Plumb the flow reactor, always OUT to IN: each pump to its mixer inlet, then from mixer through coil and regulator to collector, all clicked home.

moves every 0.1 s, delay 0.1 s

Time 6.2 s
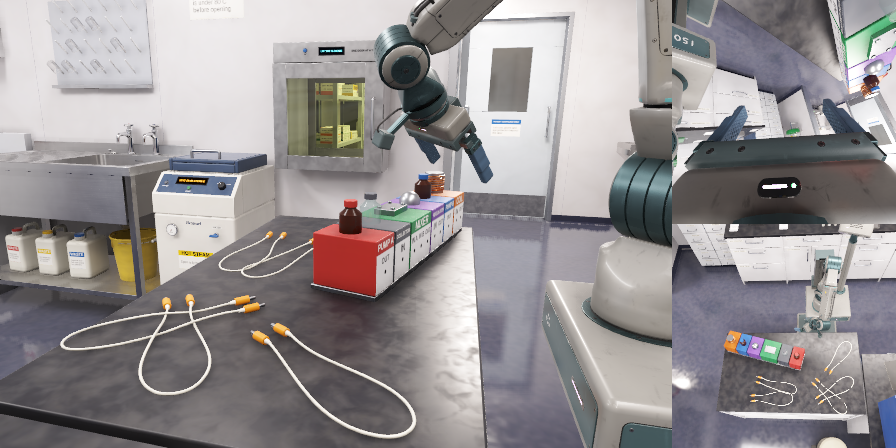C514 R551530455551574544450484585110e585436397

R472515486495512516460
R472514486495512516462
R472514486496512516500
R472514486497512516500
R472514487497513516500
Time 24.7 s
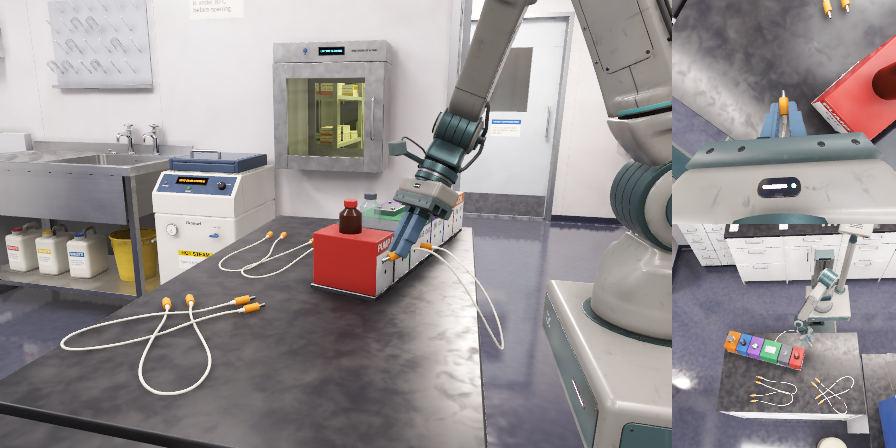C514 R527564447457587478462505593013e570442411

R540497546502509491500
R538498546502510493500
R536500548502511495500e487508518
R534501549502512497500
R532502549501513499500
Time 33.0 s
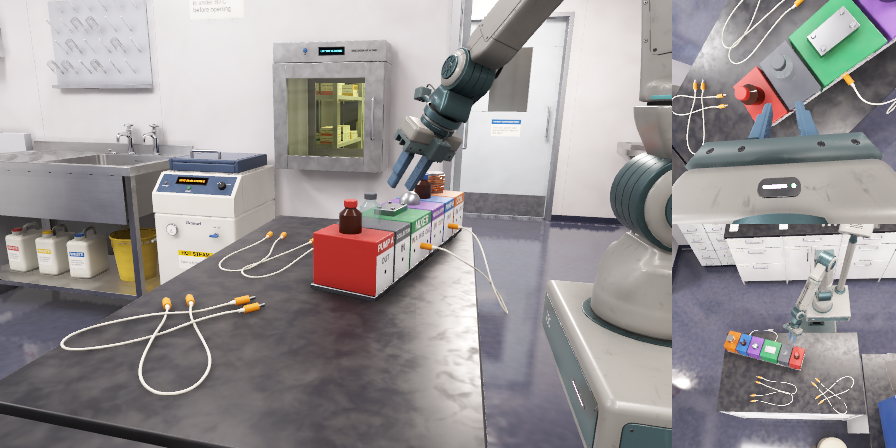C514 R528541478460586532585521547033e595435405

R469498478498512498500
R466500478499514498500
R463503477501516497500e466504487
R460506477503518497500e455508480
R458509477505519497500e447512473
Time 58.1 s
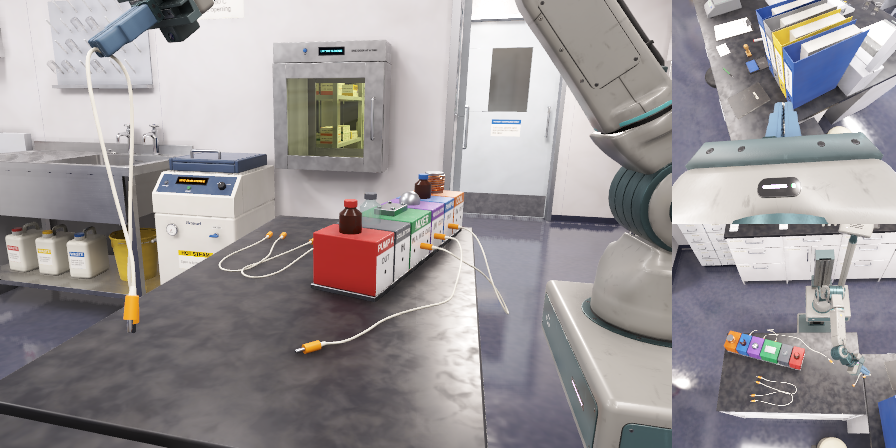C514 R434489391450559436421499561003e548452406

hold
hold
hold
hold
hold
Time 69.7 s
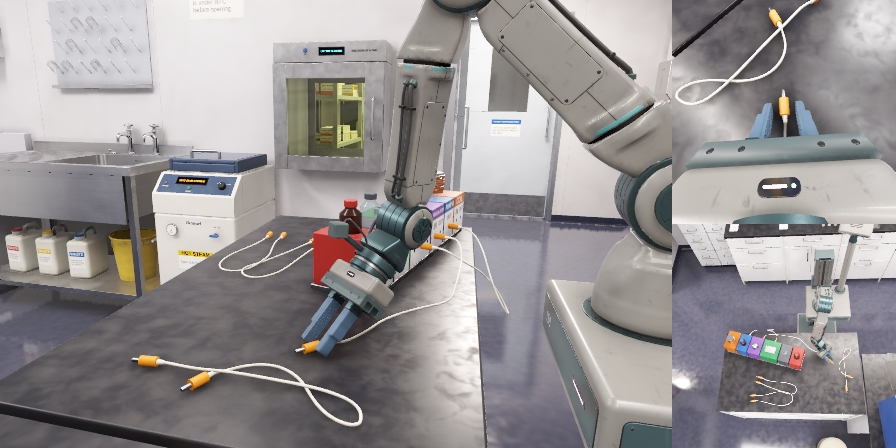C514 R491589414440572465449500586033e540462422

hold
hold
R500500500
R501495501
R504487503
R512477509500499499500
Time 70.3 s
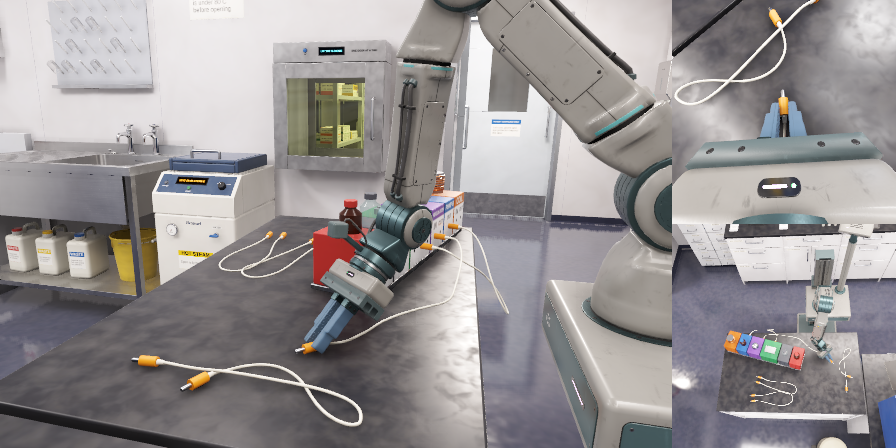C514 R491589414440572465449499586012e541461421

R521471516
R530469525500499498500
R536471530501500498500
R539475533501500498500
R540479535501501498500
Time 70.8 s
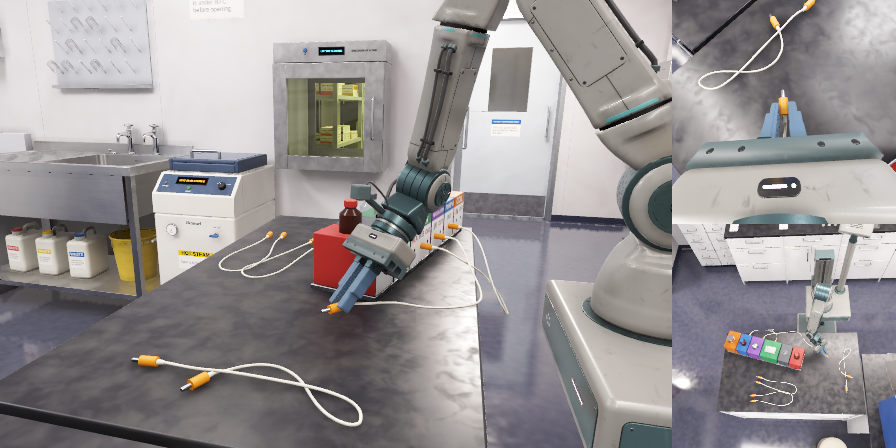C514 R502576423442574465448500586012e557450422

R541482537501502497500
R541484538501503497500
R541487538501505497500
R540490540501506498500
R539492541500507498500
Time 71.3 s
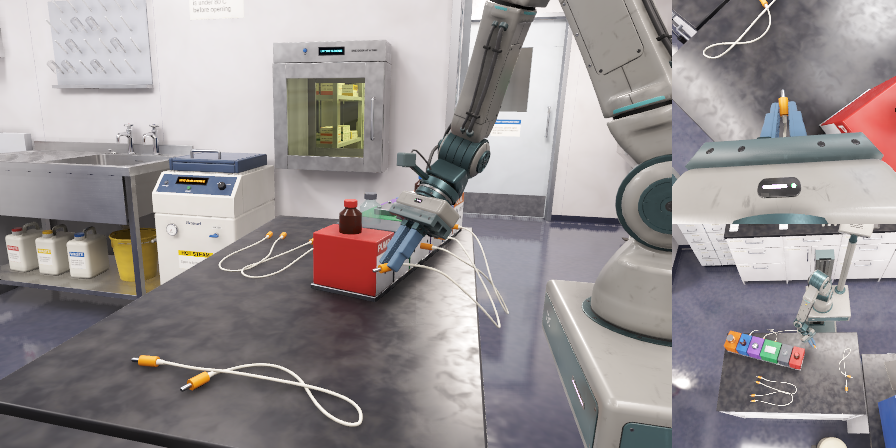C514 R523567441444577469452500588012e572443423

R538494543500507498500
R538495543501508498500
R537496544501509498500
R536497545501510498500
R534499547500510498500
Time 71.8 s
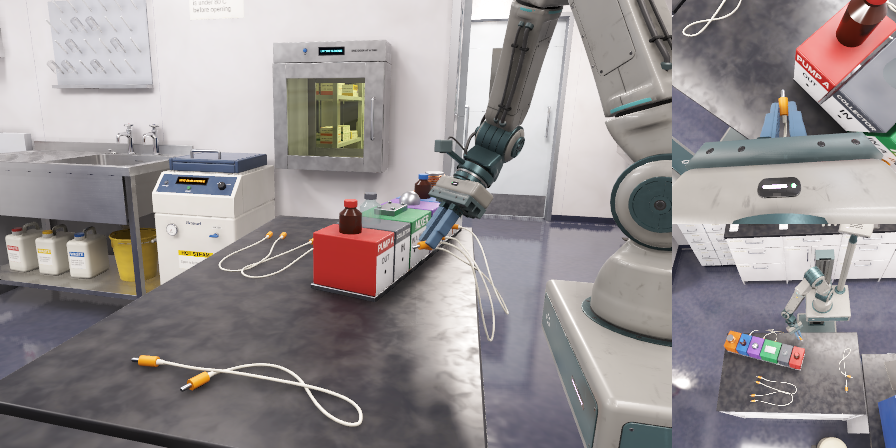C514 R542563462442578477465501594012e579443429

R533499547500510499500
R532499548500511499500
R531500548501511499500
R530501549501511500500
R529501549501511501500
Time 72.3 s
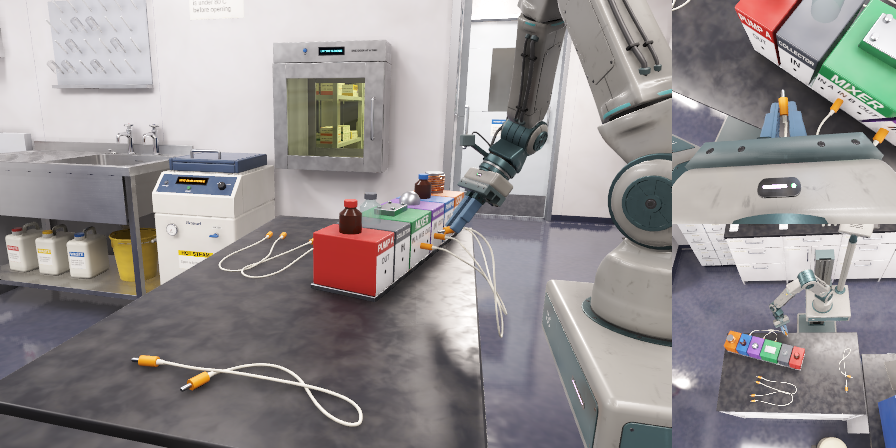C514 R558563486441580488482501598012e580447439

R528501550501512501500
R528502550501512501500
R528502550500512502500
R528503550500512502500
R527503550501511502500
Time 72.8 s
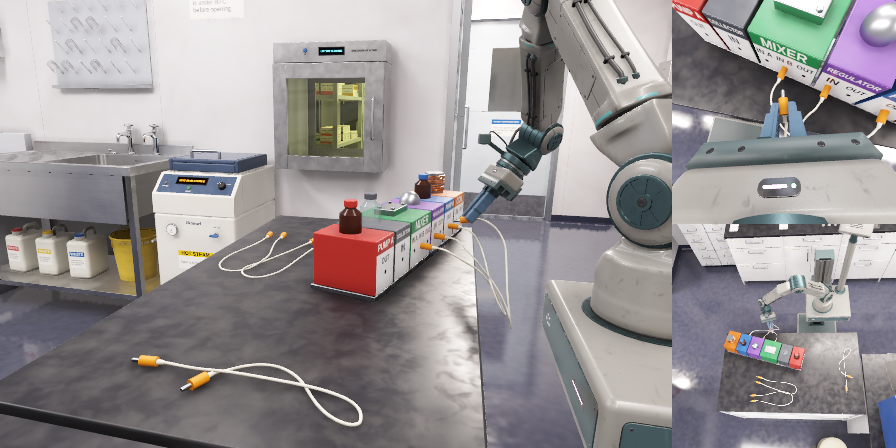C514 R573563510438579501502501600012e582455454

R527504549501511502500
R527505550501512503500
R527506550501512503500
R526507550502512503500
R526509550502512503500
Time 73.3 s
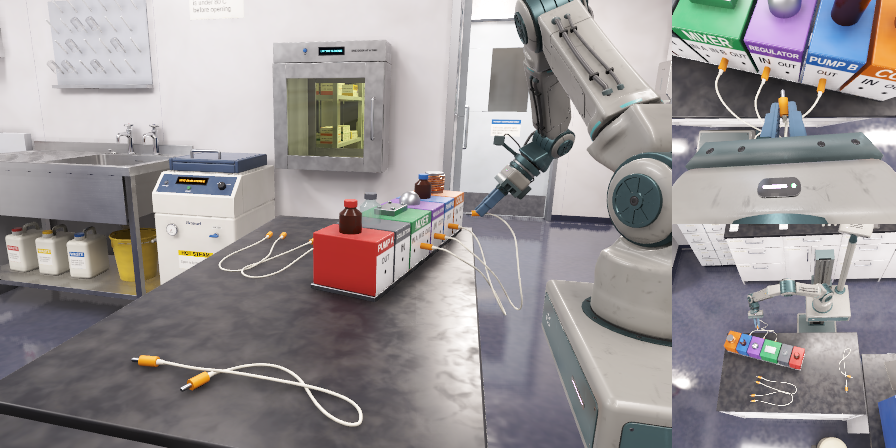C514 R587566536436576513521501598012e588467468

R525512550502512502500
R524515549501512502500
R521518548501512502500
R517520544501511502500
R511520539501510501500
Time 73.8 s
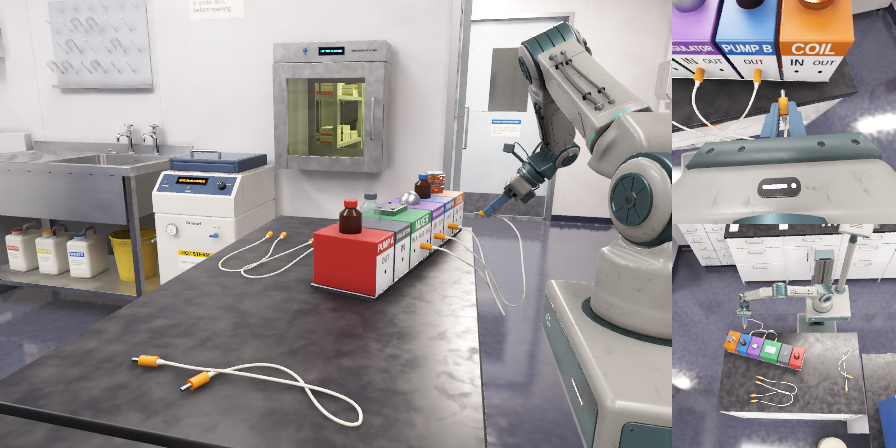C514 R599572560438573527540500591012e596483481

R504517528501507500500
R499513517
R497507507
R498503502
hold
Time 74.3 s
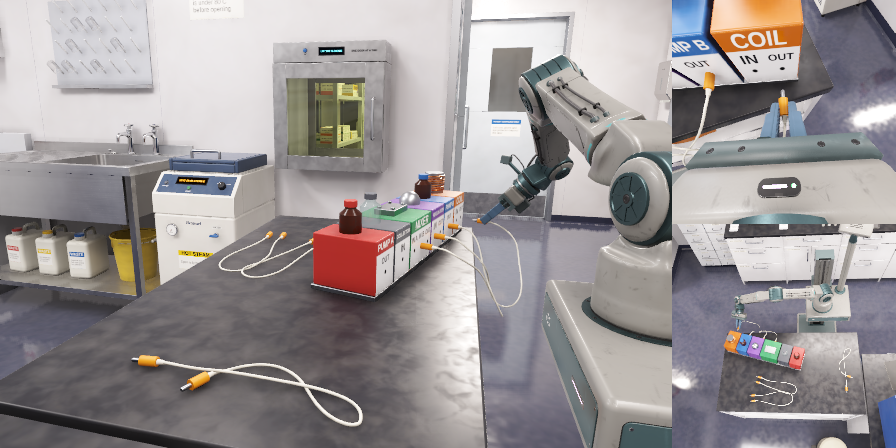C514 R602580573440572534549500587012e599494486

hold
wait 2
R495497503500501500500
R489496507
R486495509
R487497508
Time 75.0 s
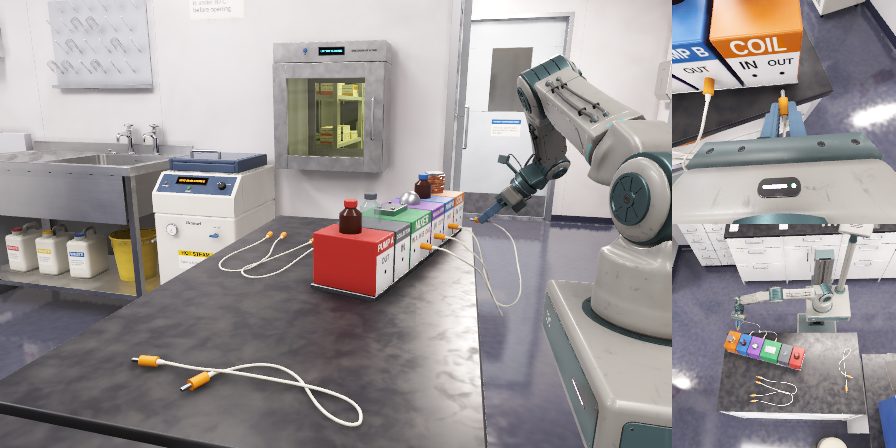C514 R599579574440572534550500587012e598494486

R489498507
R489499506
R490500505
R491500505501500501500
hold
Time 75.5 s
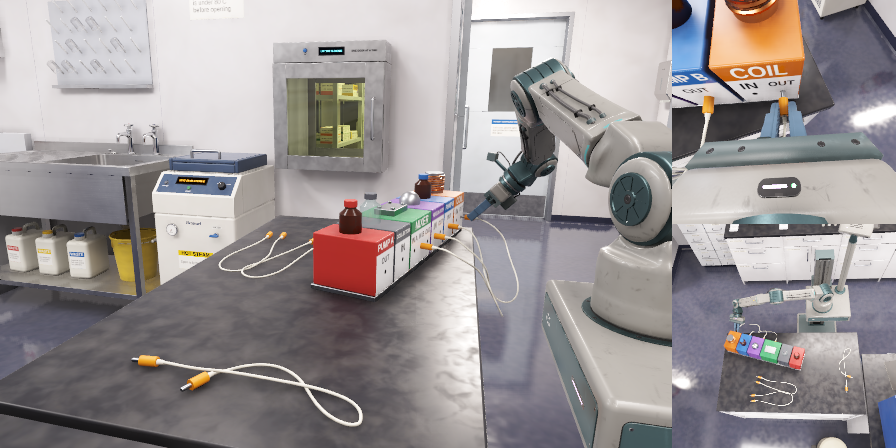C514 R594579578441573534550500587012e595496487

R495499503
hold
hold
R492498504
R489498506
R486498507502500502500
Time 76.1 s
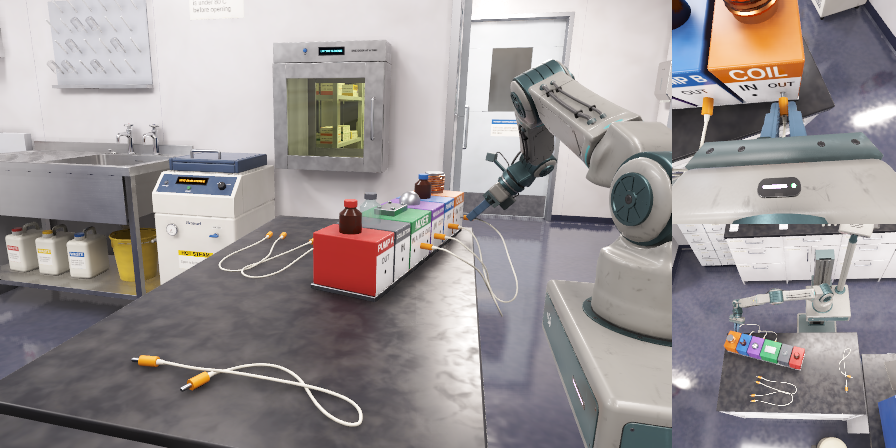C514 R594579578440573534550500587012e595496487

R485498508502500503500
R487498507
R487498507
R487498507
hold
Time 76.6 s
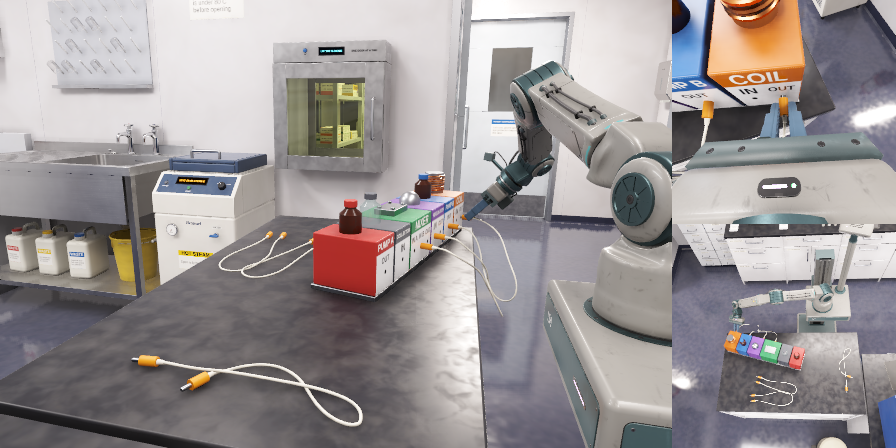C514 R593578579440573534550500587012e595497487

hold
R485498508
R484498509503500503500
hold
R484498509
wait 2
R483498510503501504500
R482499510
R481499510
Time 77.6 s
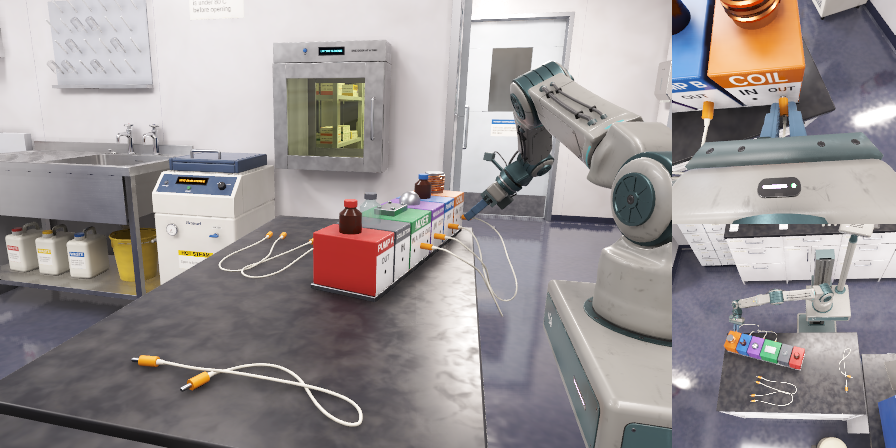C514 R592578579440572534550501587012e595497487

hold
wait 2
R492500505502500501500
R501501500501500499500
R503502499500500499500
R502502498
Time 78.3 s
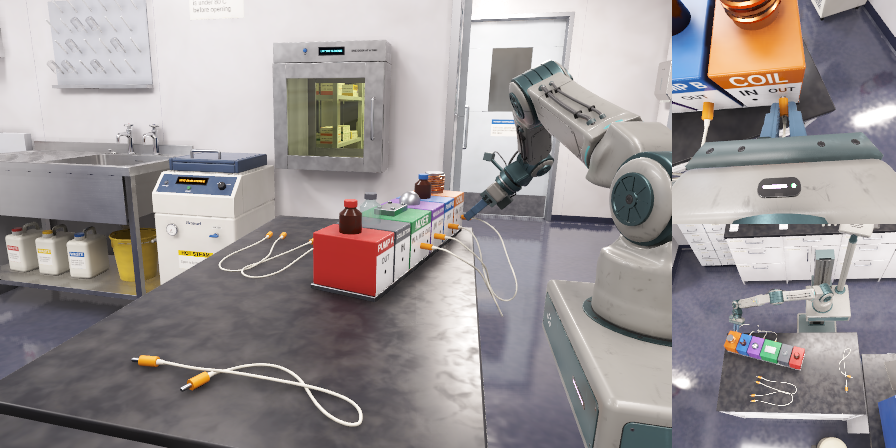C514 R592578579440573534550500587012e595496487

R502502499
hold
R502502499
hold
R503502499500501499500
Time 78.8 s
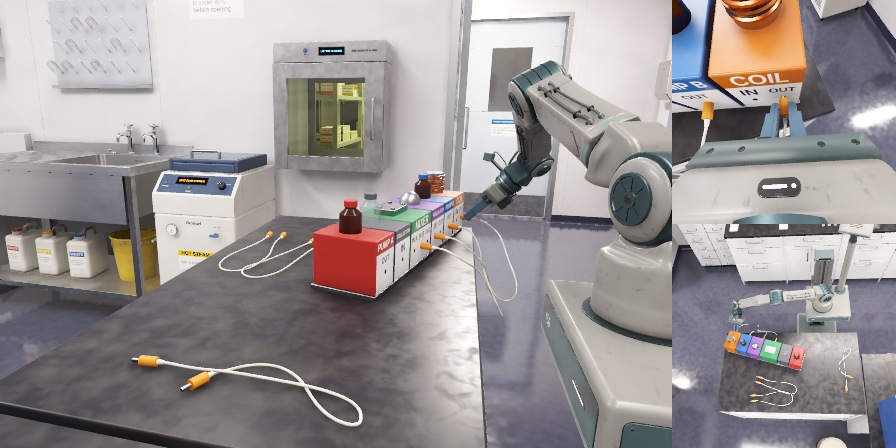C514 R592578579440572534550500587012e595497487

R502501499500501499510
R501500500500500499508
R499499500500500500500
R498499500
R498499499
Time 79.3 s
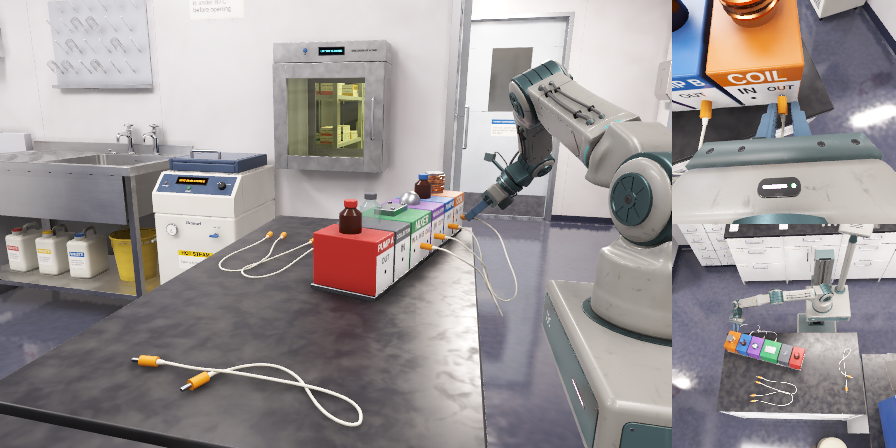C514 R593579579441572535550499587020e595496487

R498500500
hold
R499500500
hold
hold
R500501500499499499500
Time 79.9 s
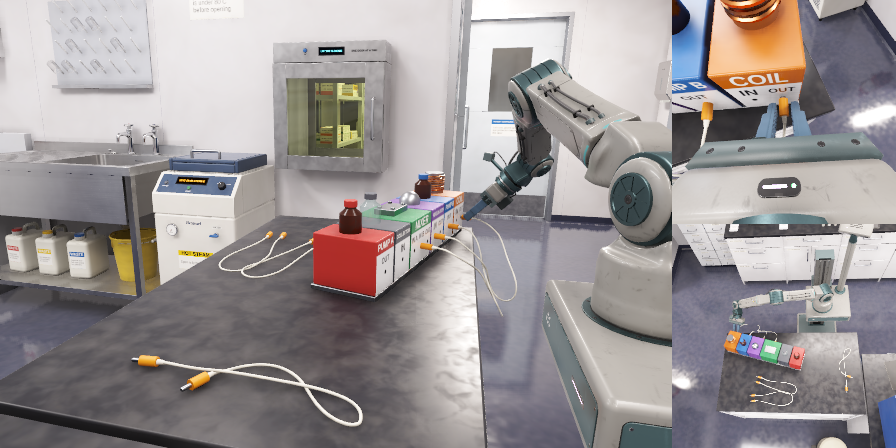C514 R592578579441572535550499586020e595496487

R500503500498500498500
R500504500498500497500
R500503500
R500502500499500498500
hold
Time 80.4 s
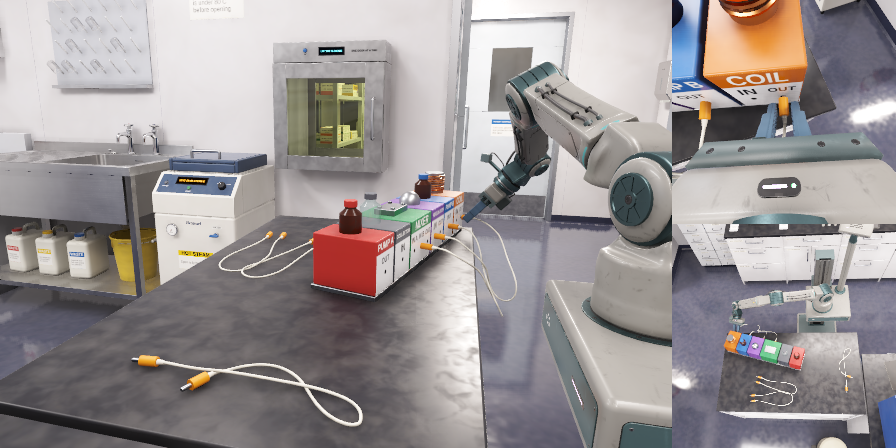C514 R592580579443575533550500587020e594497487

hold
hold
hold
R500500499500500500480
hold
hold
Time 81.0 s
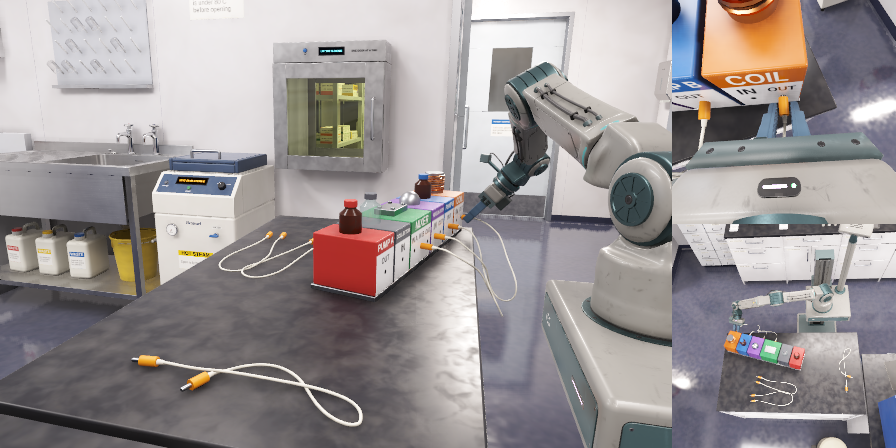C514 R592580579444576533550500586013e593497487

hold
R500500500501500502500
R500500500502500504500
R498500502502500504500
R494499504502500503500
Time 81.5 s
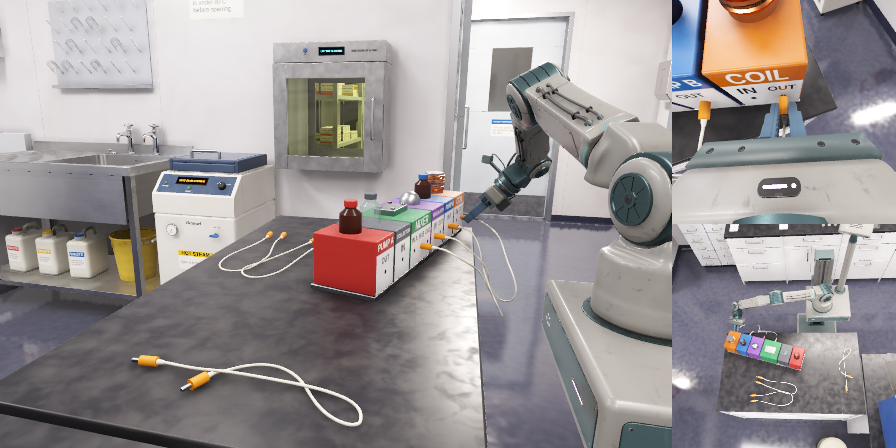C514 R592580579441573534550500586013e594497487

R490498506502500502500
R486498508502500503500
R485497509
R484497509
hold
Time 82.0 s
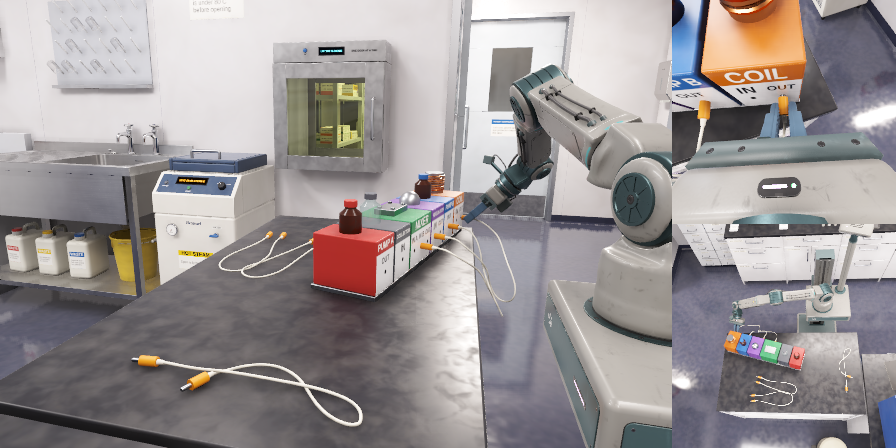C514 R592580579440572534550501587012e595499488

R484497509
hold
R483497509
R481497510503500503500
R480497511503500504500
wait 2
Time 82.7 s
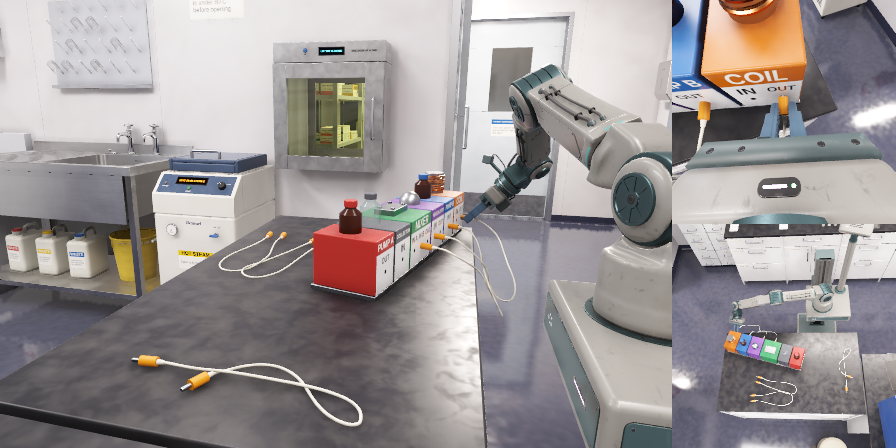C514 R591580579440572534550501587012e595499488

hold
R493498504502500501500
R501499499501500499500
R502500498
R501500498500500500500
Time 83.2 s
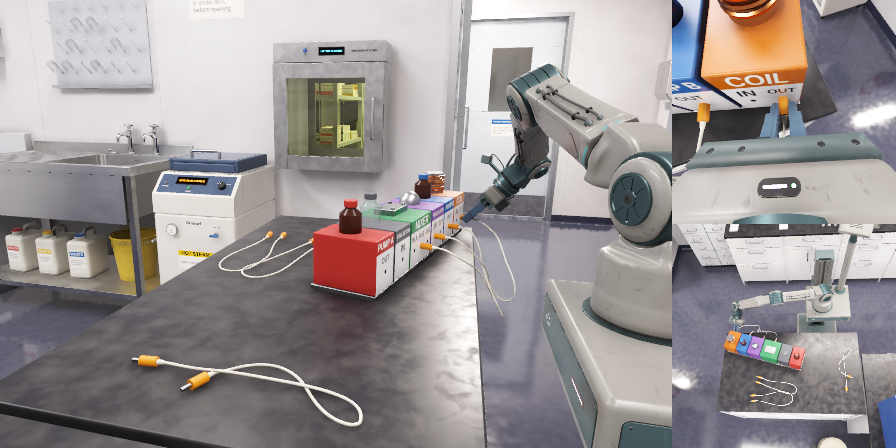C514 R591580579441573534550500587012e594498487

R501500498
R501500498
R502500498500500500500
hold
hold
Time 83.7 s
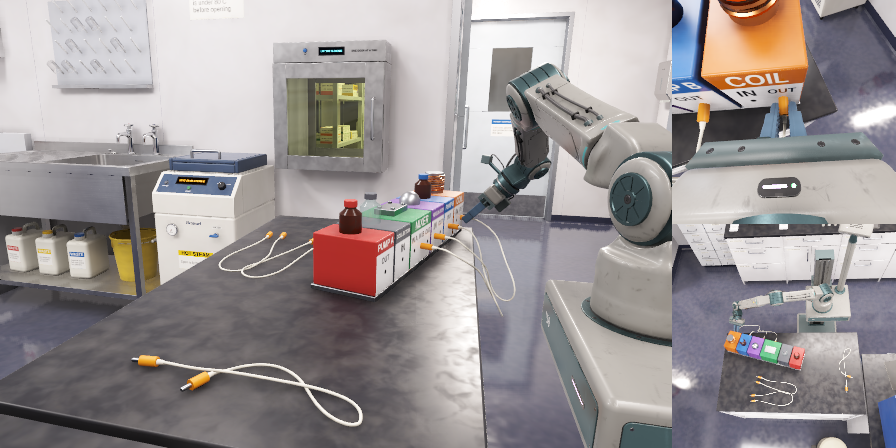C514 R591580579441573535550499586012e594498487

R503500498
R503500498499500500514
hold
hold
R499499500
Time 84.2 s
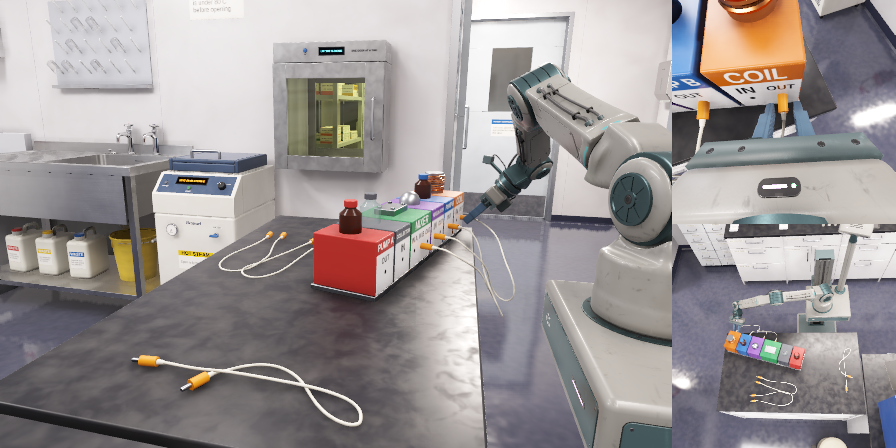C514 R593580579441573535551500586026e595498487

R500497498
R504493495500499500500
R508486486
R508478475500499500500
R501473464500498499500
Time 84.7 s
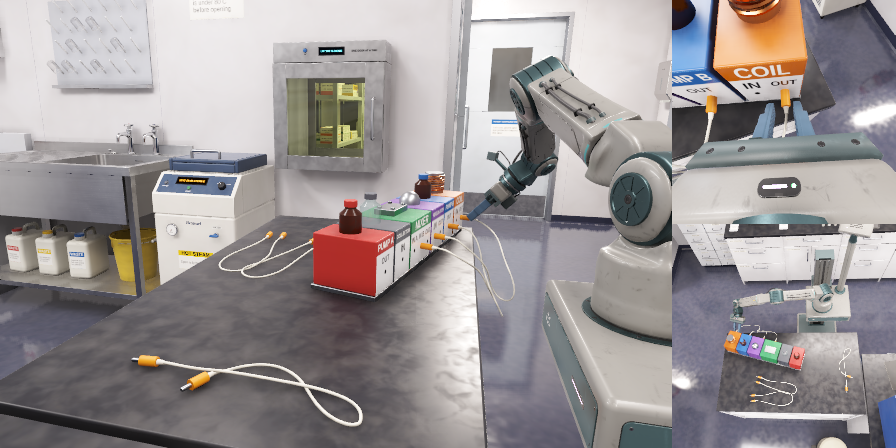C514 R595577576441573534550500587026e595495486

R490473456500497499500
R479478453499497499500
R473481451499497498500
R470484451499497498500
R468486451499497498500
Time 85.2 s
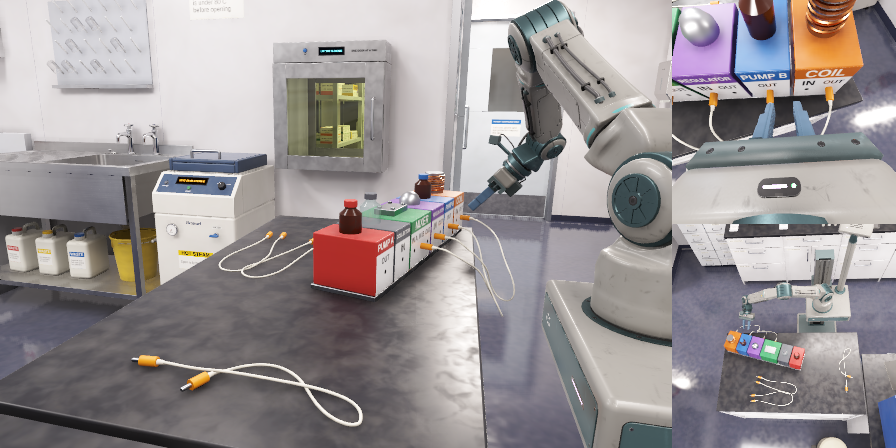C514 R587565553441574532546499589026e587474473

R467489452499497498500
R466490452
R465491452500498498500
R465492453
R464494453500498499506
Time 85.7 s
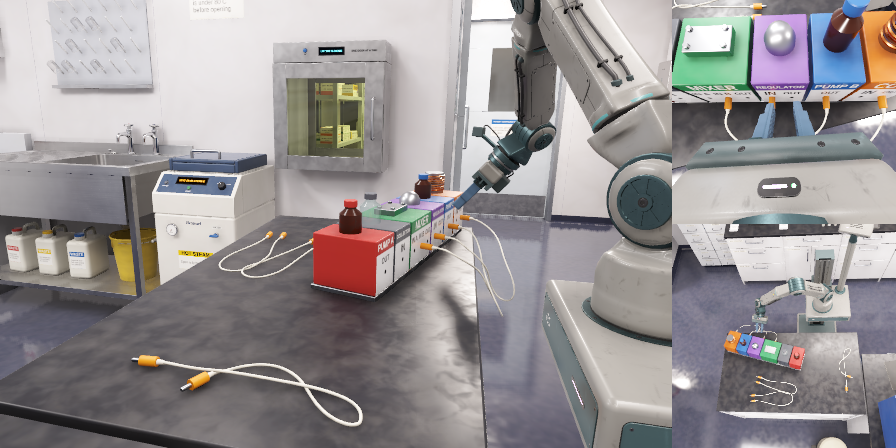C514 R570560529442576529543498590026e580457455

R464495454499498499500
R464495454499498499500
R463495454500498499500
R463495454500498500500
R462496454500498500500
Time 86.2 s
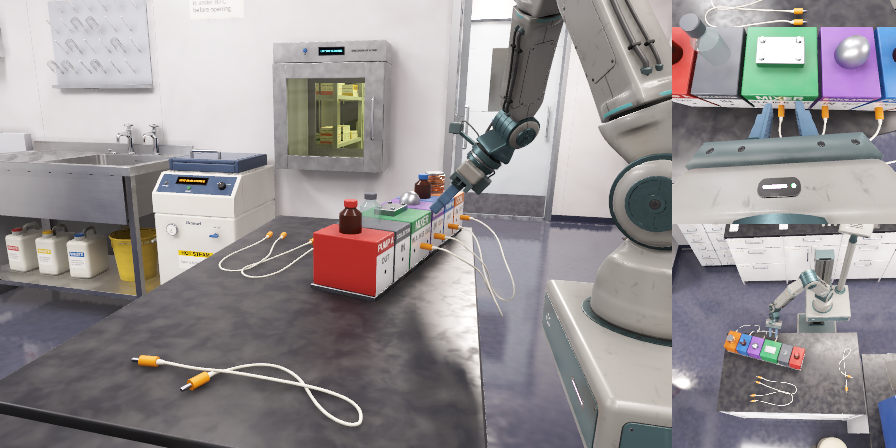C514 R552557506442577528541497591032e578446435

R462496455500498500500
R461497455500497500500
R461497456
R460498456501497501500
R460499456501497501500
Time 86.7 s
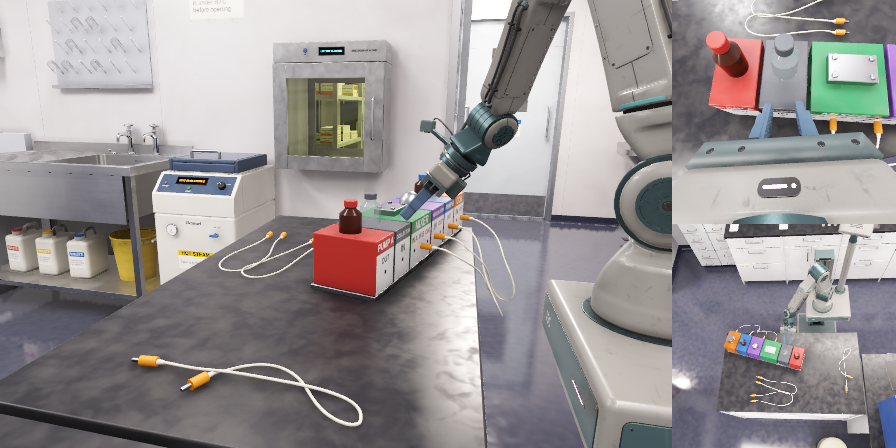C514 R533556484441577526537497593032e581440420

R460500456500497501500
R459500457500497502500
R458500458500497502500
R458502458500497502500
R457503458500497502500
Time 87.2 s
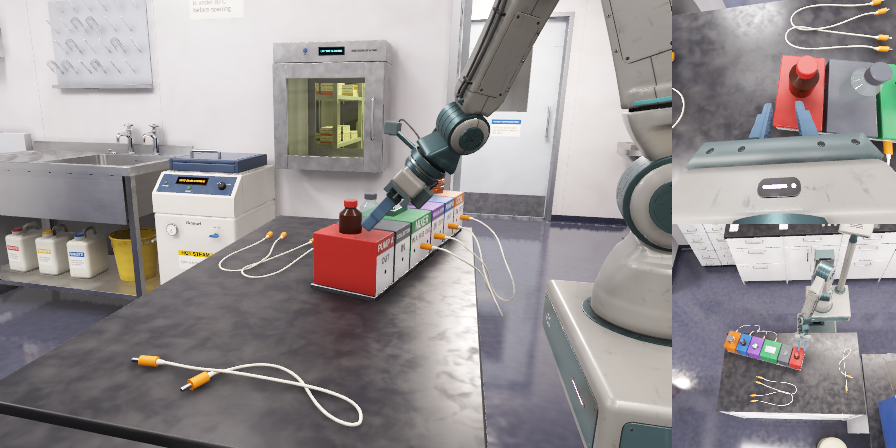C514 R512556462438575524533497595032e580438412

R457504459500497502500
R457504460500497502500
R456505461500497502500
R456506461500497502500
R455507462499496503500
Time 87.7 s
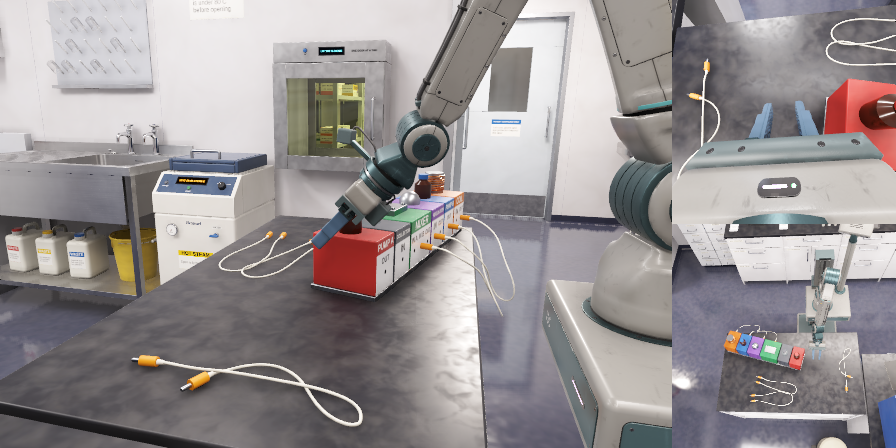C514 R490558442435573521528497596032e570441405

R455508462499496503500
R455509463499497502500
R455509462500497502500
R455509463500497502500
R455510464500497502500
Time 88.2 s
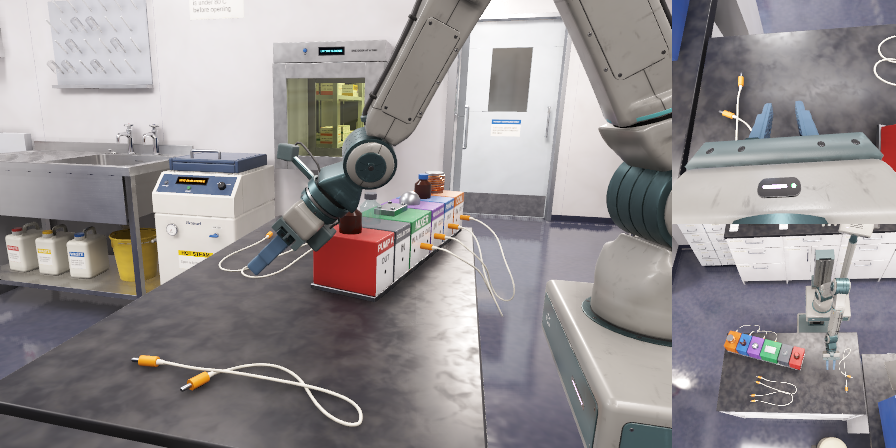C514 R468562423431571516522499597032e555447396

R455512464
R456514464500498502500
R458516466500498502500
R463519471
R472519479500499501500
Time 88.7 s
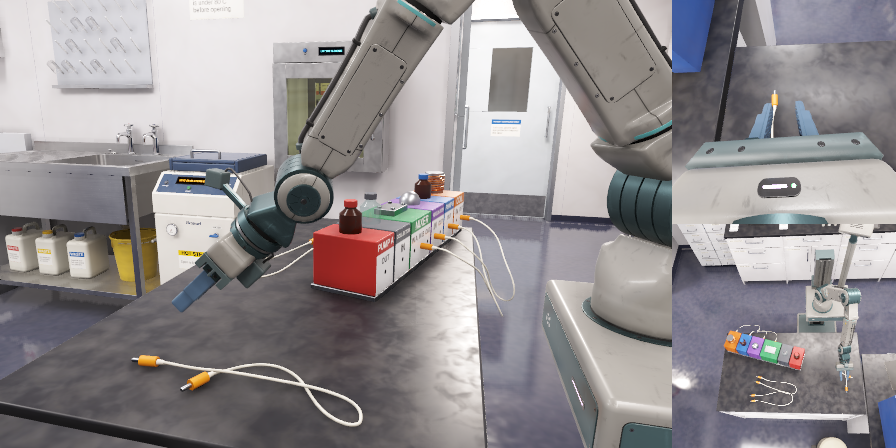C514 R445569406429569514519500598032e541458383

R484518487e484519487
R493512495e491512493
R498506499e496506497
Re499502500
hold
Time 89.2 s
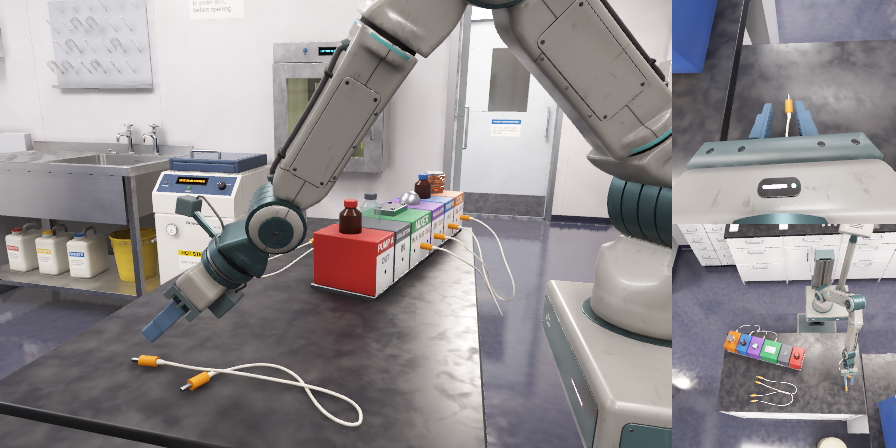C514 R439576401429569514518500598032e534467378

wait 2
R498504501
R496510503499501500500
R492517505499502500500
R490521506500503500500
R491520505500503500500
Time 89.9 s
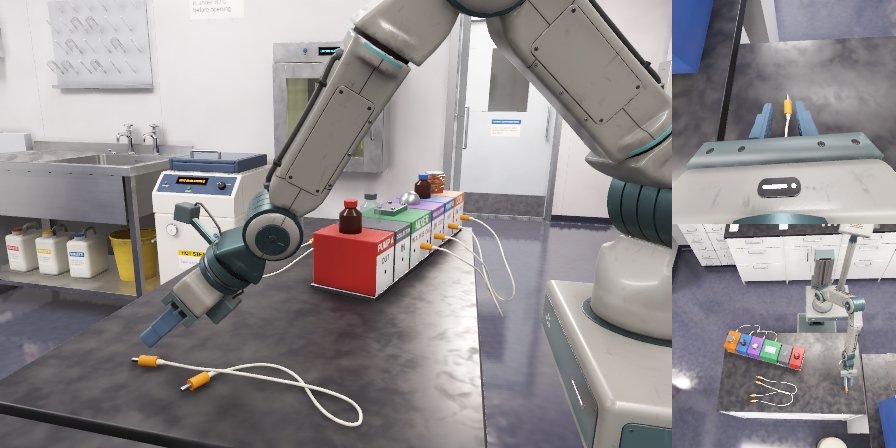C514 R438579402429569514520500598032e531470378

R494517503
R496513503500501501500
R498513502
R498512500
R498510500
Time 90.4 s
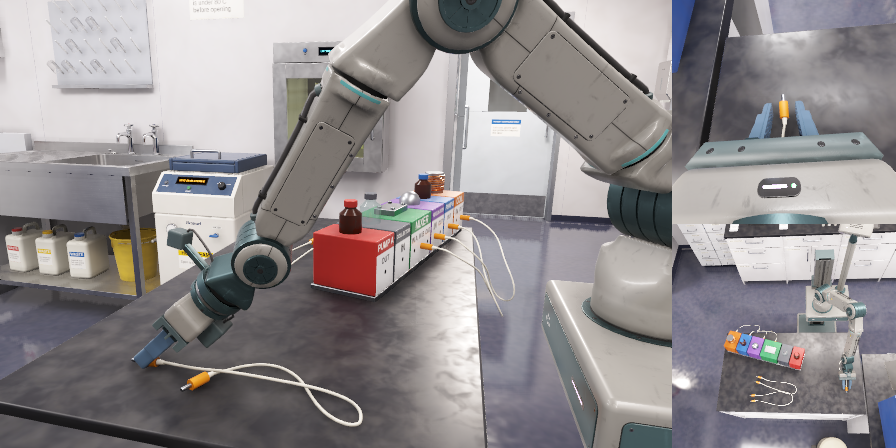C514 R434588404429568516522500597032e526477376

R499506501
hold
hold
R500503500
R500501500499500499468
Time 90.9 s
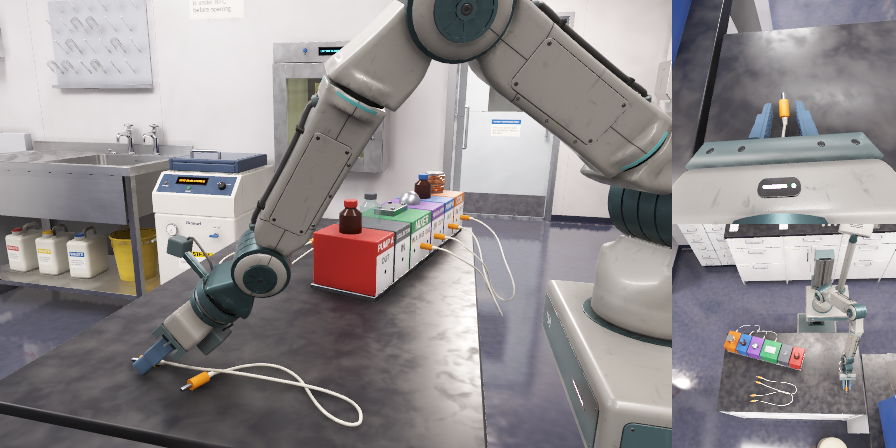C514 R434589404428568516522500597032e525479376

hold
hold
hold
R500500499
R502494500
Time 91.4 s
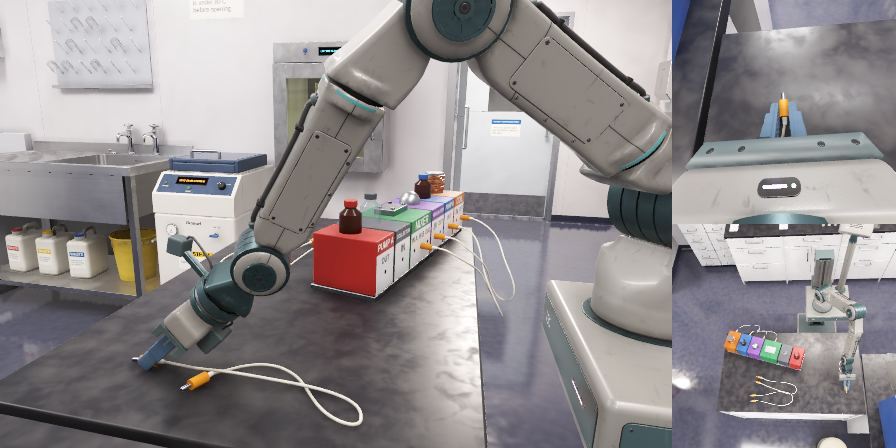C514 R434589404429568516523501597013e525479377

R505486501
R513474505500499500500
R522465508500497499500
R533461511499496499500
R539461514498495499500
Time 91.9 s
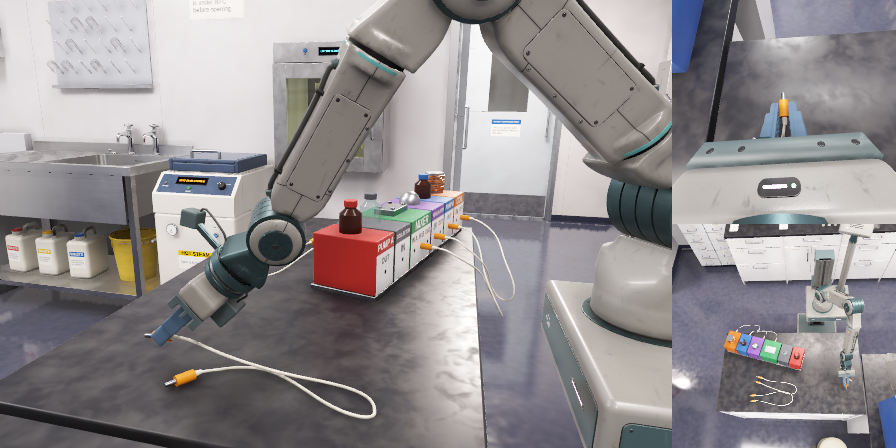C514 R440579406429569514520501598013e531470380

R543463515497493499500
R544463516497492499500
R546465517497492500500e549465538
R546466516498492500500e552469534
R546467516497492500500e554473531
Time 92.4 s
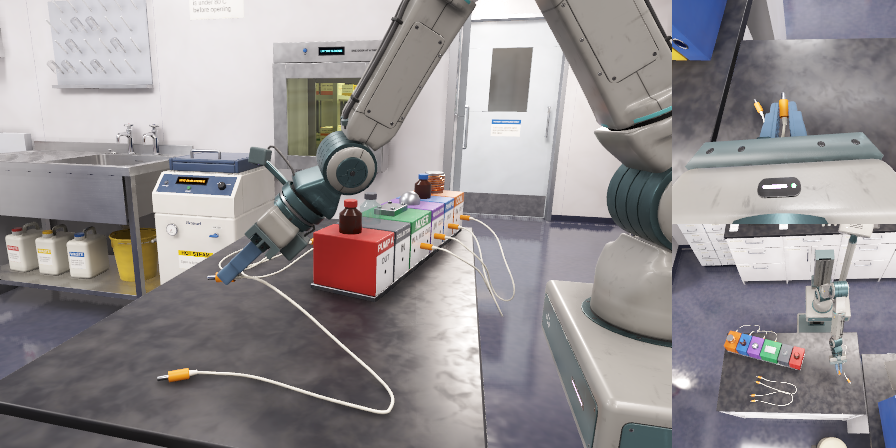C514 R463560413428570502508505600013e552449398

R547466518497492500500
R547468519497493501500
R547469520498493501500
R547472521498494501500
R548473523498496501500
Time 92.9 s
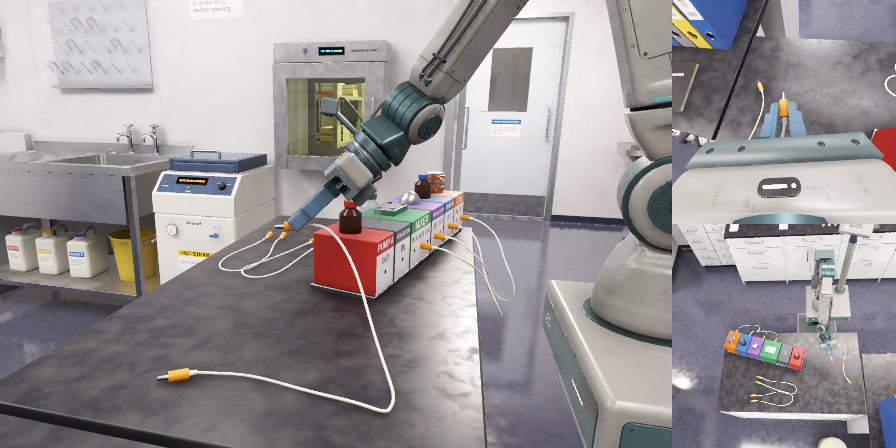C514 R486544422428568491495509600013e579438408

R549476525498497501500
R549478528
R548480531499500500500
R547482534499502500500
R547487536500503500500
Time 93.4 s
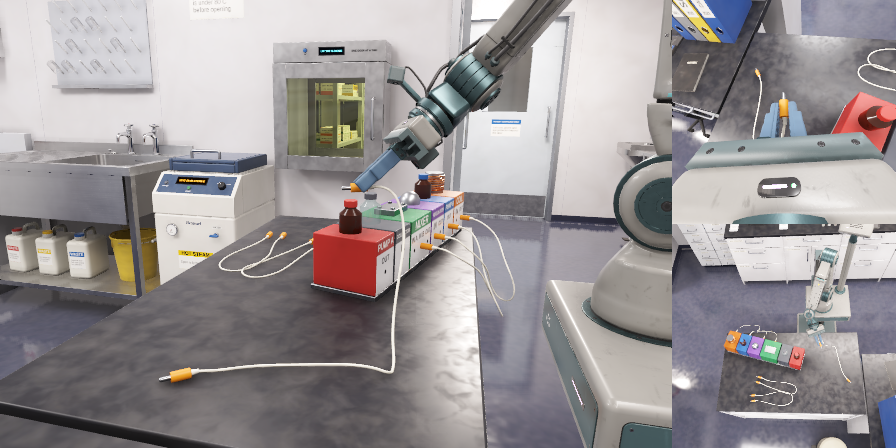C514 R510533435427567487492511599013e600435400

R547491539501504500500
R545496541501505500500
R544500543501507500500
R541508545502509499500
R539513545502510499500
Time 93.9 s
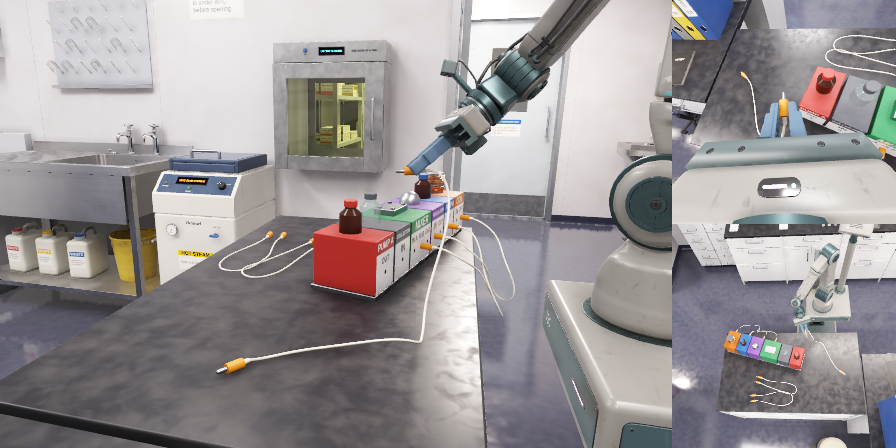C514 R533530454425566494501510600013e606435397

R536519544502510499500
R534525545503511499500
R530530544503512499500
R528533542503513498500
R526535541502512498500
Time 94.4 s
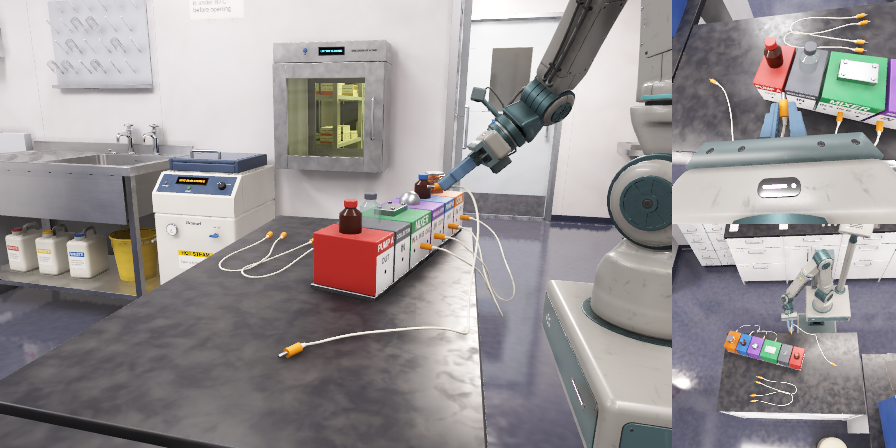C514 R549541476427567511519506598013e599436410

R525537540502512497500
R523539540502511498500
R522540538502511498500
R521542538501511498500
R519542537501510499500
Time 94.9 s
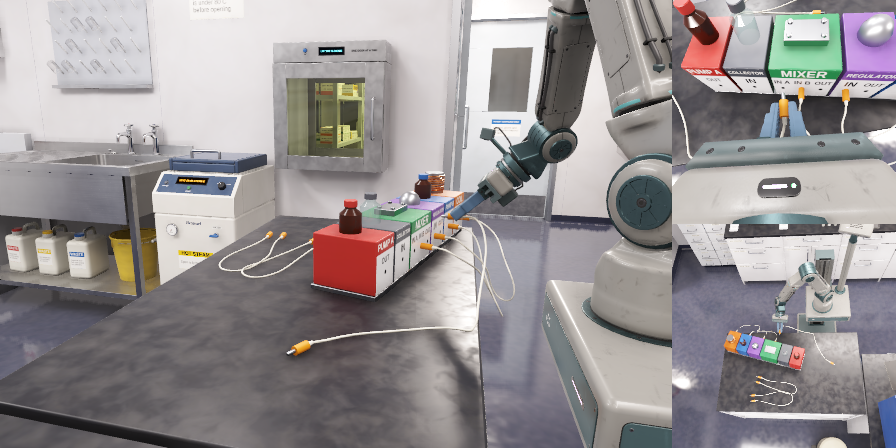C514 R561561496433569526538502592013e589443435

R515541533501508500500
R510537529502507501500
R504528521
R498519513501503500500
R497509506
